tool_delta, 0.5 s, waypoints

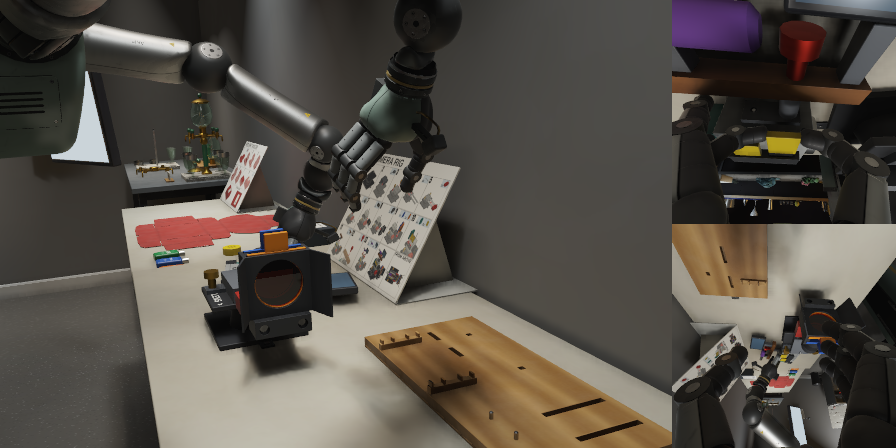R 52 128 822, -24 88 41, -86 0 -50, 80, tips 0 -50 145, 23 48 147, 0 48 147, -23 48 146. L -147 371 1261, -47 88 -8, 16 -1 -99, 29, tips 0 24 129, 23 -80 145, 0 -23 130, -23 -85 142. Base. Camera 406, -1 21 98, 100 5 0

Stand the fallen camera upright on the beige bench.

R500500500500500500499t500500500i500500500m500500500r500499500 L498499500500502500485t500495498i500501501m500508497r500504502 B500500500
